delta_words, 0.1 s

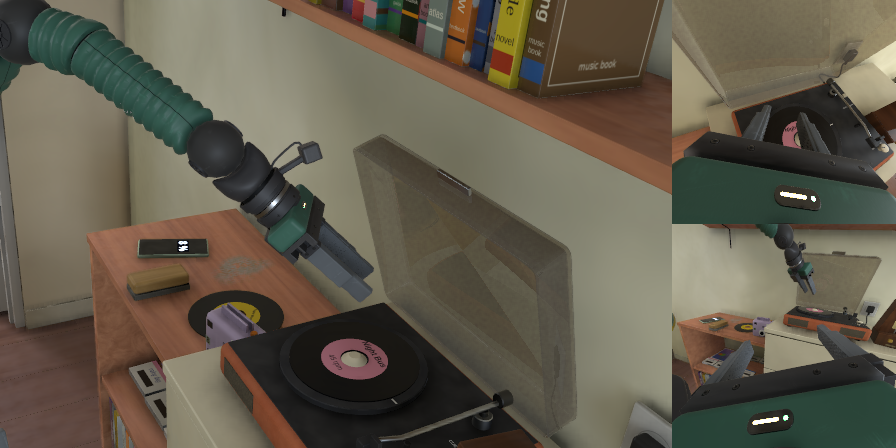R -340 607 653, 68 7 73, 70 -33 -63, 110. L 80 541 919, 77 64 -5, -7 1 -100, 46. Base. Camera 1626, 4 45 89, 100 -9 0

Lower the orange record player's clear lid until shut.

R right 1 tipaway 0 L right 1 up 3 away 1 ccw 1 close 14 B500500500
